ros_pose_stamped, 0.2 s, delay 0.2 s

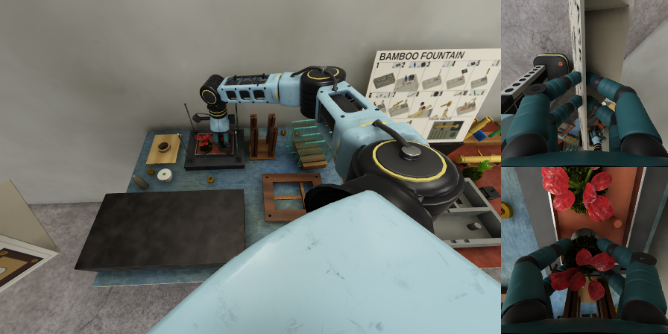R 550 -285 83, 0 0 -100, 78 -63 0, 29, tips 19 -23 130, 19 23 130, -19 24 130, -19 -23 131. L 442 420 514, 0 0 -100, 100 0 0, 0, tips 19 4 130, 19 -10 130, -19 -9 130, -19 5 130. Base. Head -41 57. Camera 108 -45 641, 41 -36 -84, -65 -76 0
right_pose: {position: {x: 0.5501, y: -0.2854, z: 0.0829}, orientation: {x: 0.902, y: 0.431, z: -0.001, w: 0.001}}
right_gripper: {position: 0.0291}
right_thumb: {thumb_x: 0.0188, thumb_y: -0.0227, thumb_z: 0.1302}
right_index: {index_x: 0.0186, index_y: 0.0227, index_z: 0.1304}
right_middle: {middle_x: -0.0186, middle_y: 0.0238, middle_z: 0.1304}
right_ring: {ring_x: -0.0186, ring_y: -0.0234, ring_z: 0.1305}
left_pose: {position: {x: 0.4421, y: 0.4204, z: 0.5138}, orientation: {x: 0.708, y: 0.706, z: 0.001, w: 0.000}}
left_gripper: {position: 0.0000}
left_thumb: {thumb_x: 0.0186, thumb_y: 0.0041, thumb_z: 0.1297}
left_index: {index_x: 0.0186, index_y: -0.0102, index_z: 0.1295}
left_middle: {middle_x: -0.0186, middle_y: -0.0087, middle_z: 0.1299}
left_ring: {ring_x: -0.0186, ring_y: 0.0052, ring_z: 0.1298}
base: {forward: 0.0000, left: 0.0000, turn_left: 0.000}
head: {pan: -0.711, tilt: 0.991}

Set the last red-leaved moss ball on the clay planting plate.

right_pose: {position: {x: 0.5511, y: -0.2855, z: 0.0560}, orientation: {x: 0.902, y: 0.432, z: 0.000, w: 0.001}}
right_gripper: {position: 0.0144}
right_thumb: {thumb_x: 0.0186, thumb_y: -0.0183, thumb_z: 0.1292}
right_index: {index_x: 0.0186, index_y: 0.0147, index_z: 0.1284}
right_middle: {middle_x: -0.0186, middle_y: 0.0141, middle_z: 0.1276}
right_ring: {ring_x: -0.0186, ring_y: -0.0134, ring_z: 0.1277}
left_pose: {position: {x: 0.4420, y: 0.4201, z: 0.5147}, orientation: {x: 0.708, y: 0.706, z: 0.001, w: 0.000}}
left_thumb: {thumb_x: 0.0186, thumb_y: -0.0024, thumb_z: 0.1267}
left_index: {index_x: 0.0186, index_y: 0.0044, index_z: 0.1218}
left_middle: {middle_x: -0.0186, middle_y: 0.0106, middle_z: 0.1190}
left_ring: {ring_x: -0.0186, ring_y: -0.0090, ring_z: 0.1222}
head: {pan: -0.709, tilt: 0.991}
